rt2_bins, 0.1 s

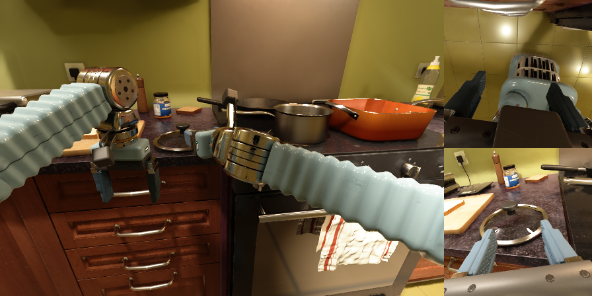R 537 55 977, 89 42 -17, 43 -90 0, 66. L 425 203 878, 0 0 -100, 0 -100 0, 94. Camera 65 2 1141, 92 1 -39, 1 -100 0

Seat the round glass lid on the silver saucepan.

0 137 136 131 127 130 132 76 128 128 128 128 128 128 0
